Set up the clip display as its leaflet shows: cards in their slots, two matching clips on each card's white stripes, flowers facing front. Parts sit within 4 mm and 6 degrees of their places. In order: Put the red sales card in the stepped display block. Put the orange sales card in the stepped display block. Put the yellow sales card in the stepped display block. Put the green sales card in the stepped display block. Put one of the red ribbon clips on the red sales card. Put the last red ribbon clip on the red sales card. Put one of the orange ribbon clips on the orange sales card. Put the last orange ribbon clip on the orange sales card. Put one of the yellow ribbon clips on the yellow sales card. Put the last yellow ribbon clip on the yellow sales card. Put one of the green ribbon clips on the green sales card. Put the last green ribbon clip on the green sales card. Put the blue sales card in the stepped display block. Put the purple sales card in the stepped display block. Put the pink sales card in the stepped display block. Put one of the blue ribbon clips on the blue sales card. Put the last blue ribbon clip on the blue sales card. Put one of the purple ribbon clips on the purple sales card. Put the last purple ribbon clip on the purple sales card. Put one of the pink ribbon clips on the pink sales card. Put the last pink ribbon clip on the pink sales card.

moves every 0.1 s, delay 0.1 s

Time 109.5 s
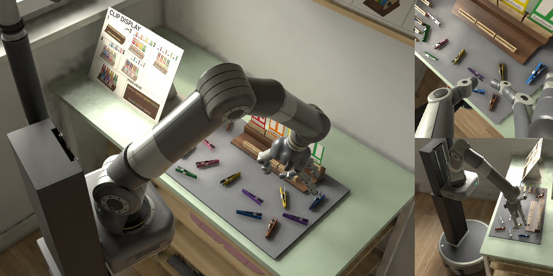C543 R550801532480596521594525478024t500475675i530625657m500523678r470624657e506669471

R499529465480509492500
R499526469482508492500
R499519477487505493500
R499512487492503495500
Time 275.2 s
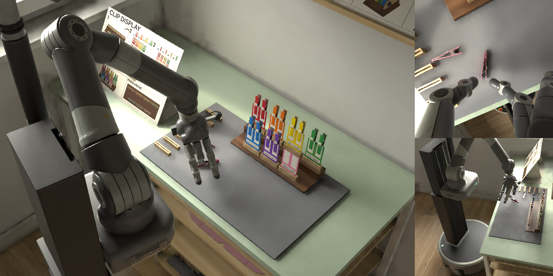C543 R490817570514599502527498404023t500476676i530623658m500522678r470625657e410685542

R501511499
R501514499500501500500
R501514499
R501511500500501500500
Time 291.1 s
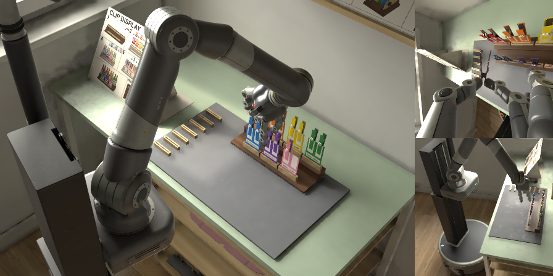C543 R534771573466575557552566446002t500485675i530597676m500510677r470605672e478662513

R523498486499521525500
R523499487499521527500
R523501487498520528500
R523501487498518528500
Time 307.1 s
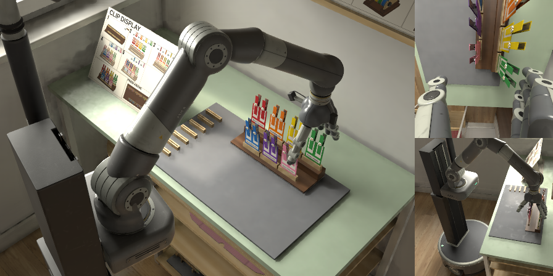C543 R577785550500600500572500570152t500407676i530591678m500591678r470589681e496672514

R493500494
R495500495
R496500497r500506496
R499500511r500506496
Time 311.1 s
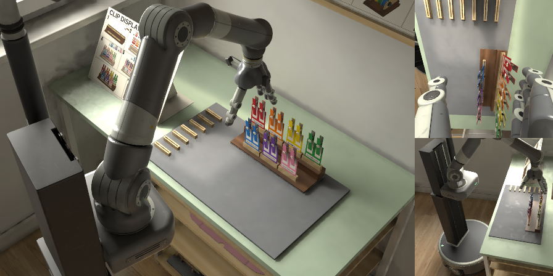C543 R532782590500600500572500570152t500407676i530591678m500591678r470589681e474667525

R500493499500502500500
R501486497500505500500
R503482491500514500500
R506481484500525500500
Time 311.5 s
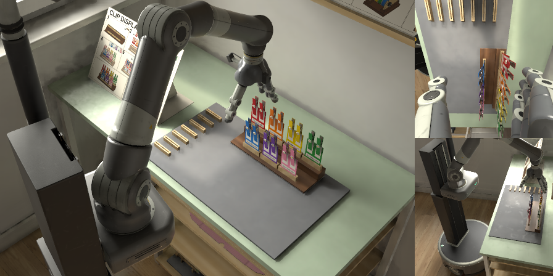C543 R532778589500600500576500565152t500407676i530591678m500591678r470589681e473666524

R507484479500533500500
R507487477500537500500
R508488477500538500500
R509488477500538500500
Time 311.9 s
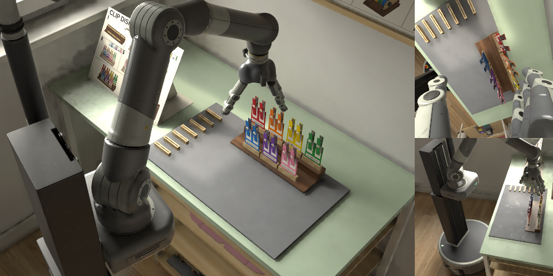C543 R536771580500600500598500519152t500407676i530591678m500591678r470589681e469662520

R508489476499538500500
R508488477500538500500e491496495
R508488477500538500500
R508489478499536500500
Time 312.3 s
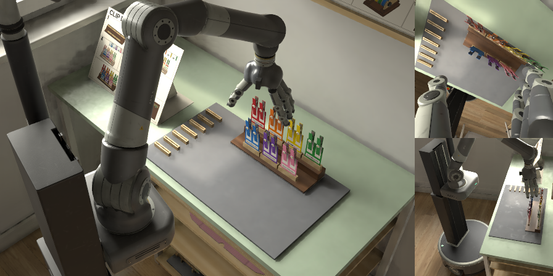C543 R539766570500600501592500460152t500407676i530591678m500591678r470589681e466659516

R507491483499528500500
R504495489500518500500
R501498494500509500500
R500499497500504500500
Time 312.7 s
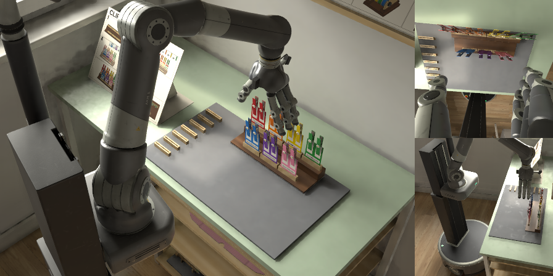C543 R541763563500600500571500429152t500407676i530591678m500591678r470589681e464658514

hold
hold
R501502496499493500500
R501506491499486500500
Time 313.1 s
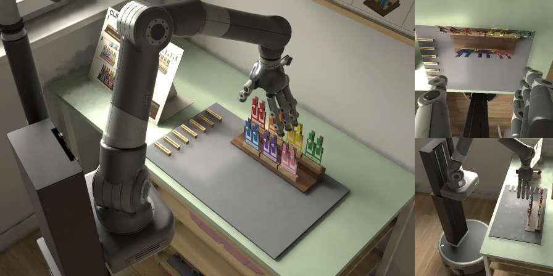C543 R541763563500600500570500429152t500407676i530591678m500591678r470589681e464658513

R502510483500476500500
R502514477500468500500
R502516474500464501500
R502517474500462501500
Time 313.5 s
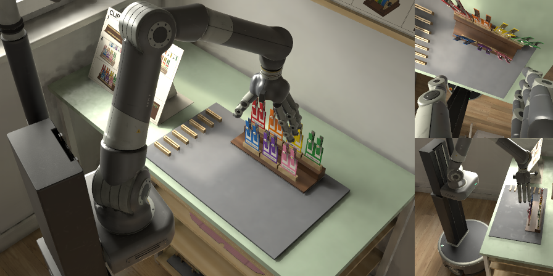C543 R542768555500600500593500462152t500407676i530591678m500591678r470589681e465657510

R502516473500462500500
R502516473500462500500
R502517473500462500500
R502517474500462500500
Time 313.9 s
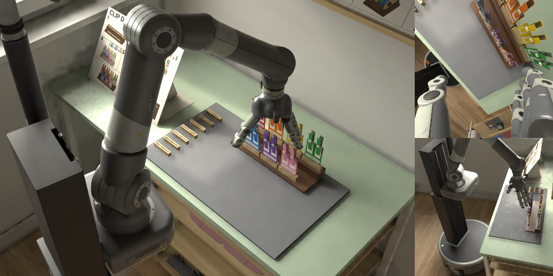C543 R543776543500600500598500521152t500407676i530591678m500591678r470589681e468655504

R502518475500465500500
R502520479500470500500
R501524486500480500500
R501526493500489500500
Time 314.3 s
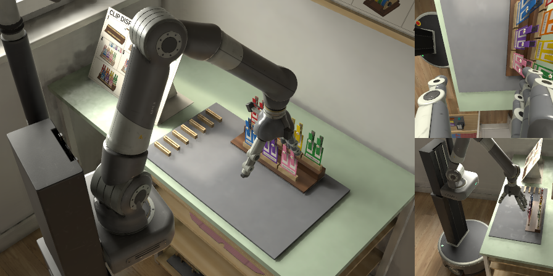C543 R544784533500600500576500565152t500407676i530591678m500591678r470589681e472655500

R500520497
R500513499
R500506500
R500503500
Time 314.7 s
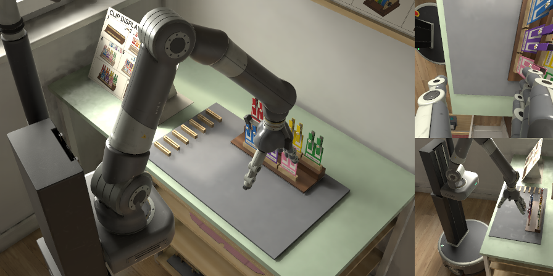C543 R544792532500600500572500569152t500407676i530591678m500591678r470589681e476657503

hold
hold
hold
R502500502
R505500505
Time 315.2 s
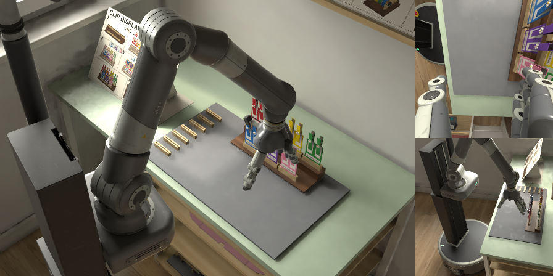C543 R544793532500600500572500569152t500407676i530591678m500591678r470589681e476657503

R505500505
R504500504500499500500
R504500504
R505500505
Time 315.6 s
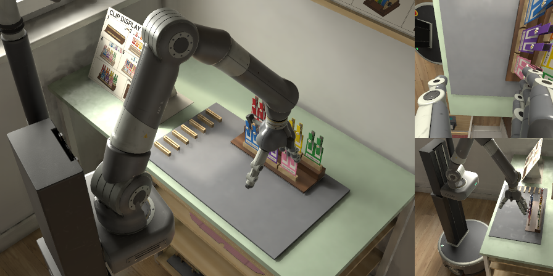C543 R546793534500600500572500570152t500407676i530591678m500591678r470589681e478658505

R505500505
R504500504
R504500504
R504500504
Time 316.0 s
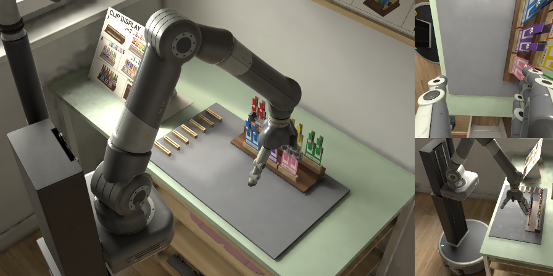C543 R548793536500600500572500570152t500407676i530591678m500591678r470589681e479659506

R504500504
R504500504
hold
R498500500
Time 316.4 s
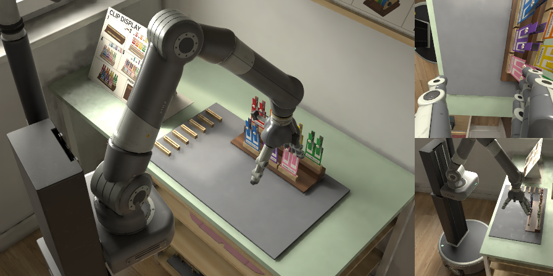C543 R550793538500600500572500570152t500407676i530591678m500591678r470589681e480660507

R483499496
R468499495
R461499507
R463500522e479494504
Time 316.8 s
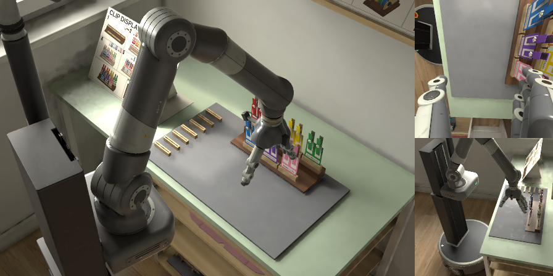C543 R540793537500600500572500570152t500407676i530591678m500591678r470589681e476658505

R473501525e486498508
R484500520
R495500511
R502500506
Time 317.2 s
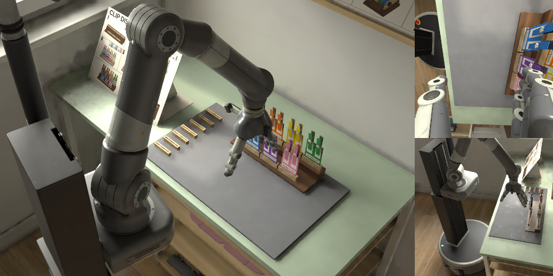C543 R530793546500600500572500570152t500407676i530591678m500591678r470589681e470656507

R504500505500500500500
R505500505
R505500504
R505500504
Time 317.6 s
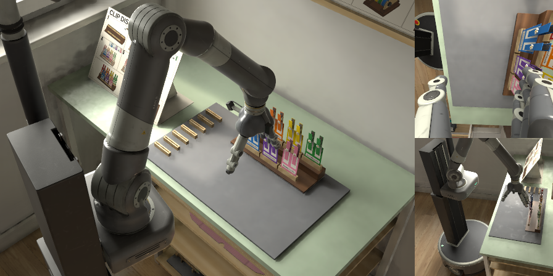C543 R532793549500600500572500570152t500407676i530591678m500591678r470589681e470657508

R505500504
R504500504
R504500504
R504500504
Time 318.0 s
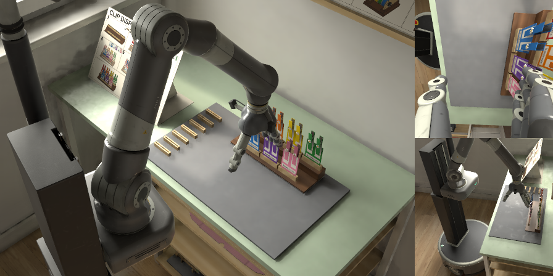C543 R534793550500600500572500570152t500407676i530591678m500591678r470589681e472658510

R505500504
R504500504
hold
R498499500
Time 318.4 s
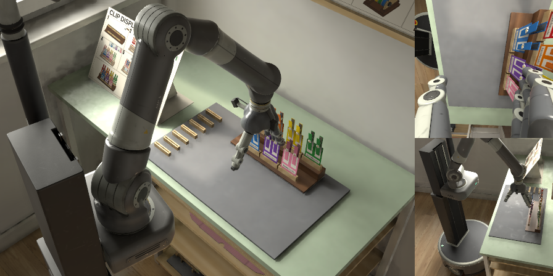C543 R536793552500600500572500570152t500407676i530591678m500591678r470589681e473659511

R484499496
R468500495
R460500507
R463500522
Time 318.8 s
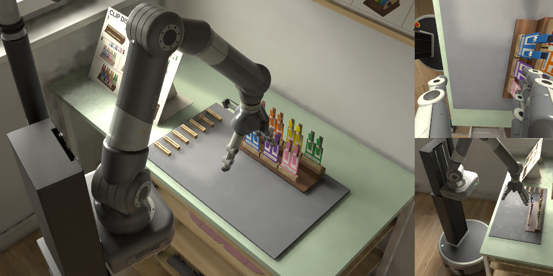C543 R526793551500600500572500570152t500407676i530591678m500591678r470589681e469657509

R473501525
R484500519
R495500512
R502500507
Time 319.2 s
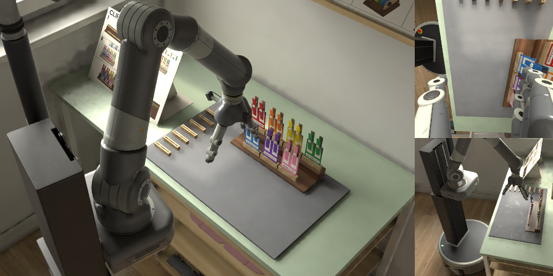C543 R516793561500600500572500570152t500407676i530591678m500591678r470589681e464656510

R505500505
R505500504
R505500504
R505500504
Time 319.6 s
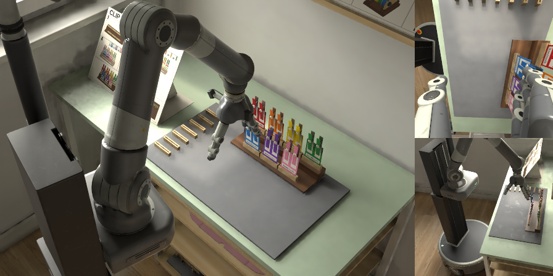C543 R518793563500600500572500570152t500407676i530591678m500591678r470589681e465657512

R504500504
R504500504
R504499504
R504499504
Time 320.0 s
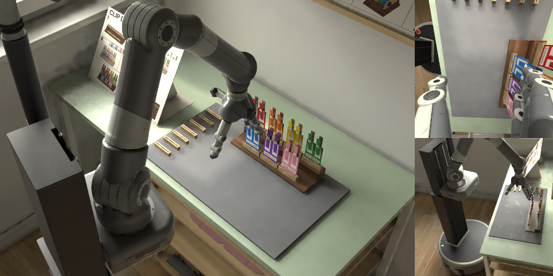C543 R520793565500600500572500570152t500407676i530591678m500591678r470589681e466658513

R504500504
R504501504
R503500503
R501498501
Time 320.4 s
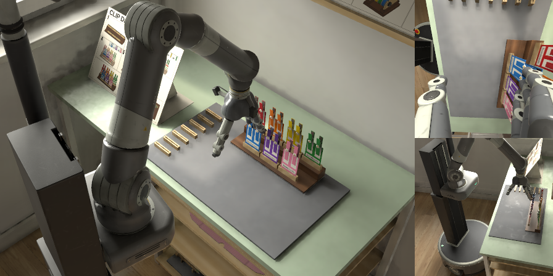C543 R522793566500600500572500570152t500407676i530591678m500591678r470589681e467659515

R499494498
R498488497
R500483497
R502482497
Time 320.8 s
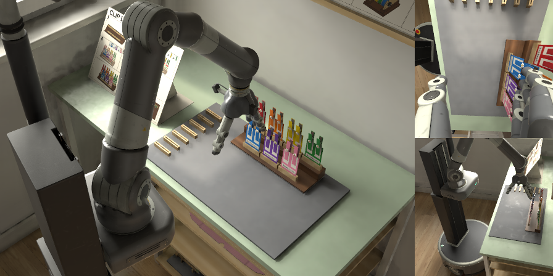C543 R521789566500600500572500570152t500407676i530590678m500590678r470589681e466658513

R504487497
R504493498
R503497499
hold
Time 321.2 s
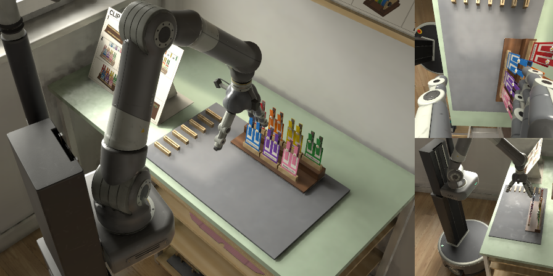C543 R523784565500600500572500570152t500407676i530590678m500591678r470589681e465656510

hold
hold
R508500496
R518500490
R532499482
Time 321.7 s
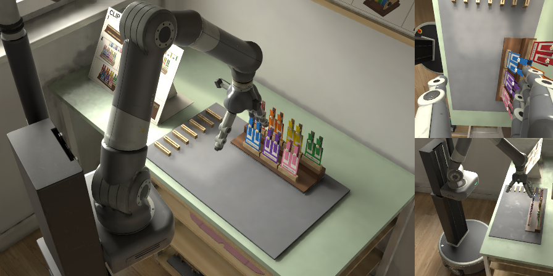C543 R524784564500600500572500570152t500407676i530590678m500591678r470589681e466657510

R542499477
R546499475
R547499475
R542501476
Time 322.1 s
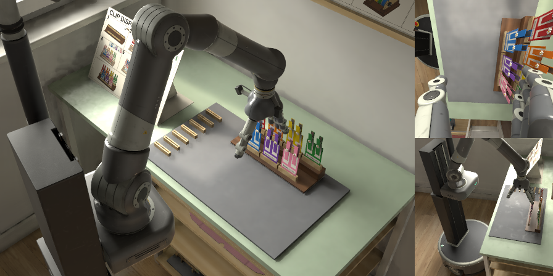C543 R541784555500600500572500570152t500407676i530590678m500591678r470589681e473659510

R535505478e518509504
R523513485
R511520492
R504519497
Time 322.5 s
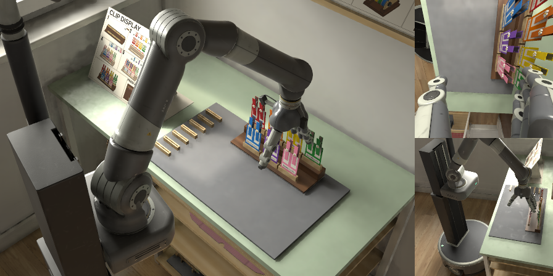C543 R556787546499600500572501570152t500407676i530590678m500591678r470589681e482663511

R501513499
R500506499
R499503499
hold
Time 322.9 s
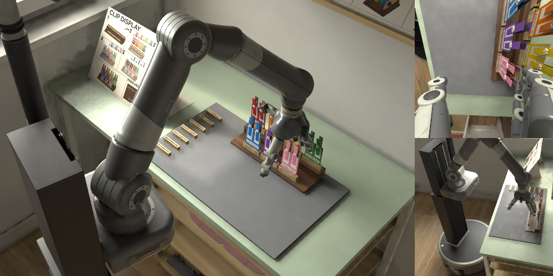C543 R557793545500600500572500570152t500407676i530590678m500591678r470589681e485665513

hold
hold
R497500498
R495500496
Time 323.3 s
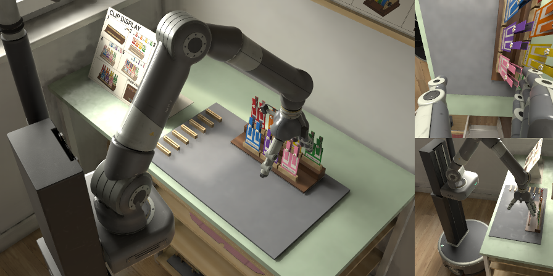C543 R557793545500600500572500570152t500407676i530590678m500591678r470589681e484665513

R494500495
R495500495
R495500495
R495499497
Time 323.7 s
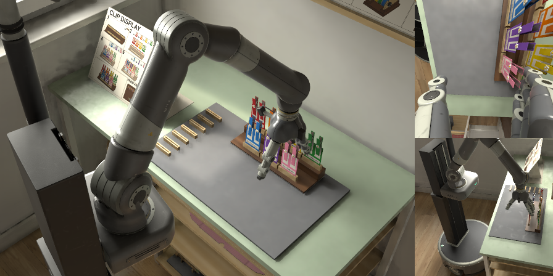C543 R555793543500600500572500570152t500407676i530590678m500591678r470589681e483663512

R498500510
R498500525
R485501536
R471500538
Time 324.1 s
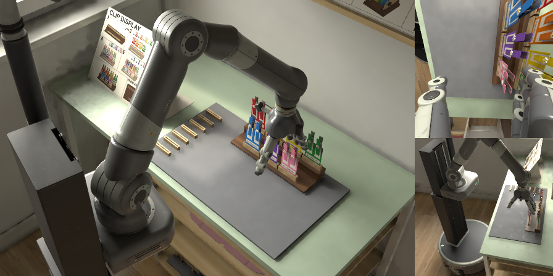C543 R553793549500600500572500570152t500407676i530590678m500591678r470589681e483664513

R470499524
R479499509
R489500499
R493500496
